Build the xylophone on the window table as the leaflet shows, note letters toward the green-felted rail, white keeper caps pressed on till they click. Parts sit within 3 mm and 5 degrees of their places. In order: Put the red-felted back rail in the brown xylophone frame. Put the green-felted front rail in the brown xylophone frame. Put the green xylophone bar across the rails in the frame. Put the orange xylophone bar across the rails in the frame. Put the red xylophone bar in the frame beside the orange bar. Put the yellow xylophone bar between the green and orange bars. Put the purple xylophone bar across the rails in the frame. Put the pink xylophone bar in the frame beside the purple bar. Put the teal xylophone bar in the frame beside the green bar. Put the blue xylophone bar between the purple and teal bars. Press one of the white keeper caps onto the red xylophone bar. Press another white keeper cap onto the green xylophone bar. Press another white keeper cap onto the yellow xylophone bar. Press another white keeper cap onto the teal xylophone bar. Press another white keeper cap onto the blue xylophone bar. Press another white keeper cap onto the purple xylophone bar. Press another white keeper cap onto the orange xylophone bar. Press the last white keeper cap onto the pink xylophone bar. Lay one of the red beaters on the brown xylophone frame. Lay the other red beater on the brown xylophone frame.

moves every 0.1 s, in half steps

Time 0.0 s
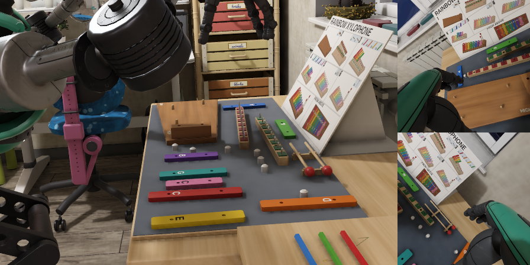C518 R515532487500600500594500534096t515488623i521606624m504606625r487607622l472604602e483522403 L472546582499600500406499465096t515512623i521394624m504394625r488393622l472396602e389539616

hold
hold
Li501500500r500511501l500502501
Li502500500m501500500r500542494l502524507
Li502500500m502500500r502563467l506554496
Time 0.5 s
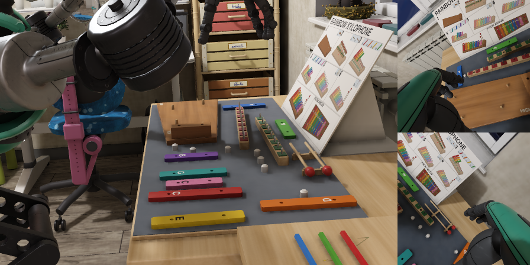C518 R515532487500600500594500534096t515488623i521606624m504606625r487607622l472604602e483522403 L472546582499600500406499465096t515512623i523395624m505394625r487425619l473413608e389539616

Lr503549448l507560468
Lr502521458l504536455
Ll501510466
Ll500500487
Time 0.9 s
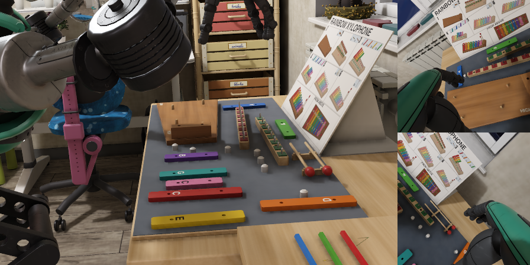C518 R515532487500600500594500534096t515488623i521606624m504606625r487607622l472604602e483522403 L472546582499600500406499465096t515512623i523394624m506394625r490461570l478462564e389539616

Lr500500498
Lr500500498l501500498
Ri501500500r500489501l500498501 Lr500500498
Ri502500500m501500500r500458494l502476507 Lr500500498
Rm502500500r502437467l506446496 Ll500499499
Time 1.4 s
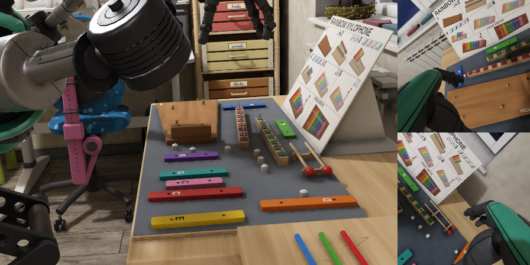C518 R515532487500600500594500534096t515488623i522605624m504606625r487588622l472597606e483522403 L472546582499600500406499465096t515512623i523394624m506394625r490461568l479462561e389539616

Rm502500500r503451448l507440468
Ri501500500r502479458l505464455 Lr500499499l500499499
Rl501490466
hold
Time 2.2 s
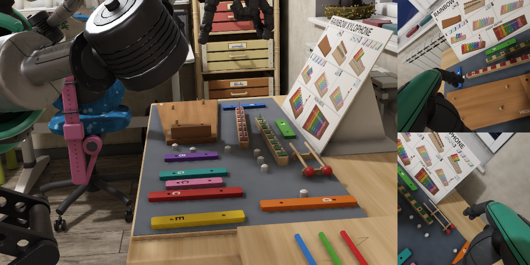C518 R516531485500600500595500532096t515488623i524605624m506606625r490539568l478539560e482522401 L474546580499600500406499467096t515512623i523394624m506394625r490460566l479461560e392539616

R502500497 B506496448
Rr500501499 B508495438
Rr500501499 B508495433
B508495435
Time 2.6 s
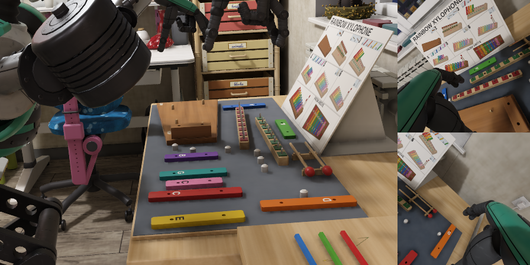C518 R518532464500600500598500518096t515488623i524605624m506606625r490540567l479539560e470522384 L490546565499600500402499481096t515512623i523394624m506394625r490460566l479461560e417539611

B507496443
B505497458
B503498476
hold
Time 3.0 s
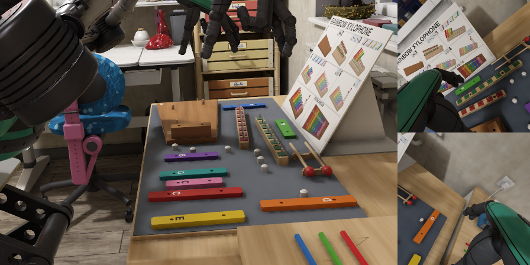C518 R517532442500600501600500504096t515488623i524605624m506606625r490540567l479539560e460522373 L504546546499600500400499495096t515512623i523394624m506394625r490460566l479461560e435539604

hold
hold
hold
L502502501i500502501
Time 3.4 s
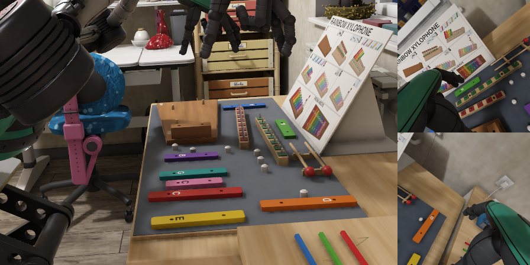C518 R516532442500600500600500503096t515488623i524605624m506606625r490540567l479539560e460522372 L504546546499600500400499496096t515512623i523394624m506394625r490460566l479461560e435539604

L509512515500502500500t500494501i500509501m500506500
L520528532t500489501i500514501m500512500
L530558543500504500500t500488501i501512500m500512500
L535588549500504500500t500487500i501510500m500512500
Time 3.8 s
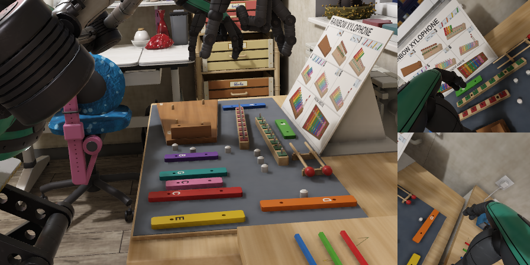C518 R516531442500600500600500504096t515488623i524605624m506606625r490540567l479539560e460522373 L508552551499600500400499497080t515502624i523408626m506405625r490460566l479461560e431540606

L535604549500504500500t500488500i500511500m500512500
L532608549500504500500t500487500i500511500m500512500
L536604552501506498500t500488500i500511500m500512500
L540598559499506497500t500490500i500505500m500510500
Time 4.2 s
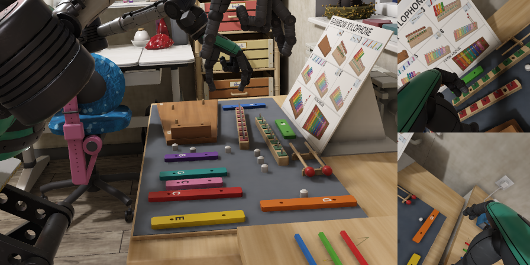C518 R516532442500600500600500504096t515488623i524605624m506606625r490540567l479539560e460522373 L515573561498600500400498501050t515486624i524422626m506420625r490460566l479461560e423542608

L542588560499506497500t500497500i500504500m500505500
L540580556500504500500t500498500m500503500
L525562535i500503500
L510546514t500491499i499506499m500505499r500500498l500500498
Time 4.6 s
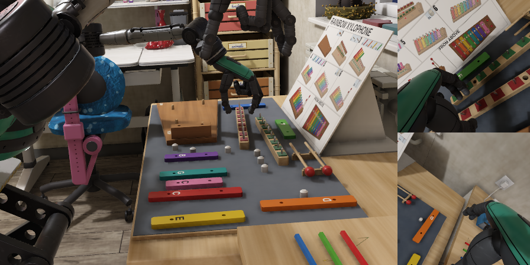C518 R517532442500600500600500504096t515488623i524605624m506606625r490540567l479539560e460522373 L523589572498600500400498504040t515482624i524426626m506426625r490460567l479461560e422545608

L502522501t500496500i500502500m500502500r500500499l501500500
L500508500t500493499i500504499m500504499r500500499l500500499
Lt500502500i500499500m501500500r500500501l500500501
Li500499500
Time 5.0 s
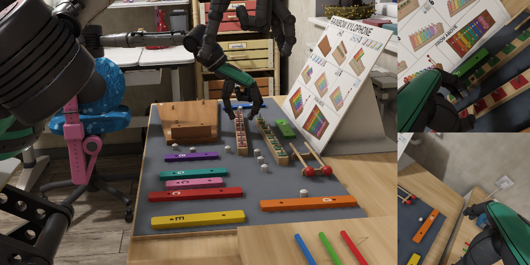C518 R516531442500600500600500504096t515488623i524605624m506606625r490540567l479539560e460522373 L523592572499600500400498503030t515475624i524430625m506430625r490460565l479461559e422546608

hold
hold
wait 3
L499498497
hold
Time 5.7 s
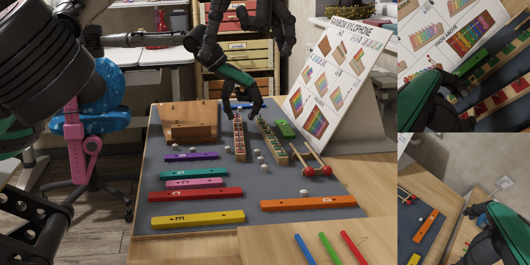C518 R516532442500600500600500504096t515488623i524605624m506606625r490540567l479539560e460522373 L523592572499600500400499503034t515478624i524429625m507429625r490460566l478461560e422546608

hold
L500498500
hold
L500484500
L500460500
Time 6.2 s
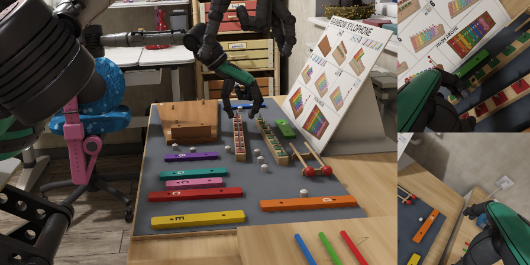C518 R516532442500600500600500504096t515488623i524605624m506606625r490540567l479539560e460522373 L523591572499600500400499503034t515478624i524429625m507429625r490460566l478461560e422545608

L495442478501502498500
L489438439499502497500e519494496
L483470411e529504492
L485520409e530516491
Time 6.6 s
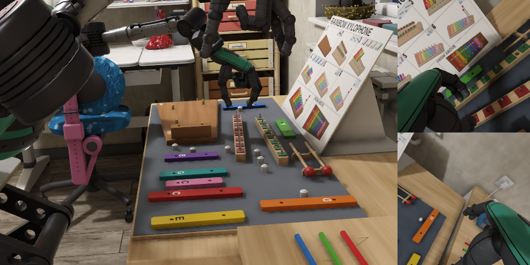C518 R516531442500600500600500504096t515488623i524605624m506606625r490540567l479539560e460522373 L521582559500600500400500504034t515478624i524429625m507429625r490460566l478461560e425545607

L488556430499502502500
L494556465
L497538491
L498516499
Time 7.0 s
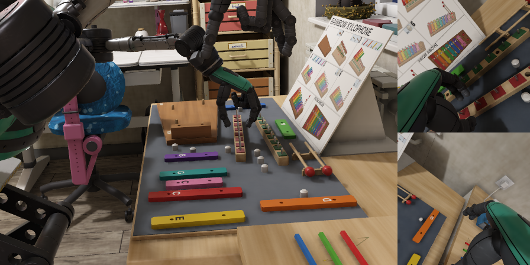C518 R517532442500600500600500504096t515488623i524605624m506606625r490540567l479539560e460522373 L520592553499600500400499505034t515478624i524429625m507429625r490460566l478461560e428548606

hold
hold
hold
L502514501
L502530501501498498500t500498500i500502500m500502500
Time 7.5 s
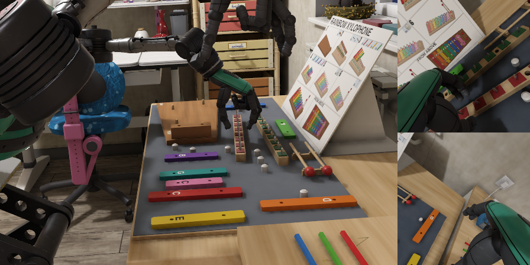C518 R516531442500600500600500504096t515488623i524605624m506606625r490540567l479539560e460522373 L520594553499600500400499505034t515478624i524429625m507429625r490460566l478461560e428549606

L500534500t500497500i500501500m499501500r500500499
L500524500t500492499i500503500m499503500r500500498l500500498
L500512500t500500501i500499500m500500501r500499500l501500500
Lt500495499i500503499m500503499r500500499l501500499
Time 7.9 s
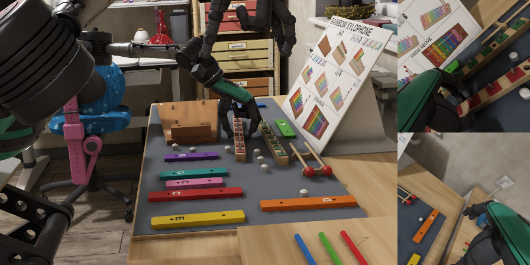C518 R516532442500600500600500504096t515488623i524605624m506606625r490540567l479539560e460522373 L520598553500600500400500504028t515474624i524430625m506431625r490460565l479461559e428550606

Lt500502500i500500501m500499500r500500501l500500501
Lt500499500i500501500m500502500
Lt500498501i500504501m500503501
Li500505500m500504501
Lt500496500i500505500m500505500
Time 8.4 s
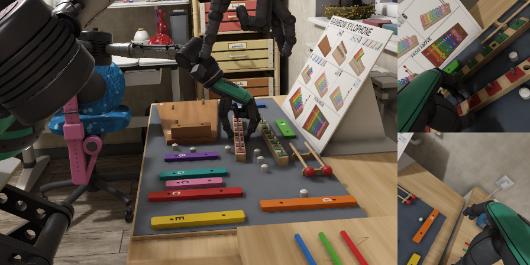C518 R516532442500600500600500504096t515488623i524605624m506606625r490540567l479539560e460522373 L520598553500600500400500504022t515472625i524435626m506434626r490460566l478461560e428550606

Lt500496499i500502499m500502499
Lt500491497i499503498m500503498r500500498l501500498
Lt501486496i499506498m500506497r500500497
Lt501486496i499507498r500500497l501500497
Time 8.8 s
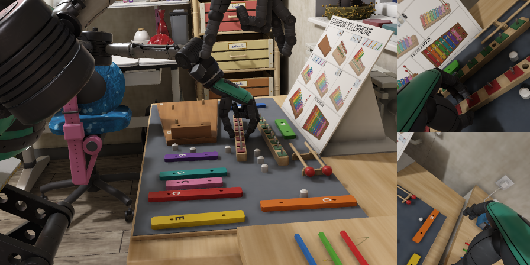C518 R517532442500600500600500504096t515488623i524605624m506606625r490540567l479539560e460522373 L520598553500600500400500504018t515469624i523436625m506436625r490460564l479461558e428550606

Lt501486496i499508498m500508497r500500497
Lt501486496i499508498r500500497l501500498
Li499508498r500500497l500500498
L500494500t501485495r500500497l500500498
